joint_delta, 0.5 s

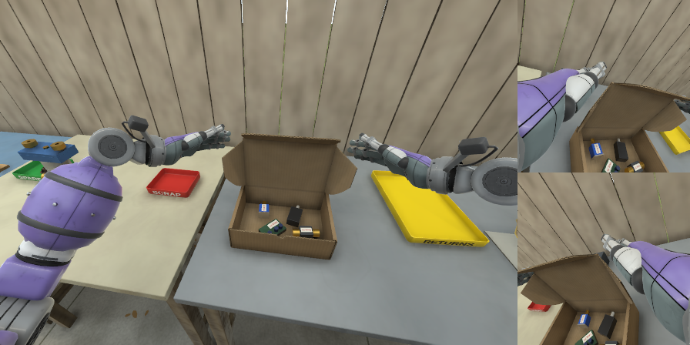R joints 74 57 -41 103 92 -38 46, 579 -138 1001, 1 87 -49, 100 -1 0, 27, tips 56 104 74, 27 143 97, 4 149 107, -18 145 97. L joints 59 37 -8 101 78 -64 40, 579 152 1001, 1 -87 -49, -100 -1 -1, 31, tips 56 -104 74, 27 -145 96, 5 -154 102, -18 -144 98. Torso joints 388. Base. Head 8 37. Camera 185 13 1281, 79 12 -61, 15 -99 0

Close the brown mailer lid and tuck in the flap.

R620427479373530323265499t500500500i501499501m500502497r500499500 L653500412379521399303499t501500500i500501501m500500500r500500500
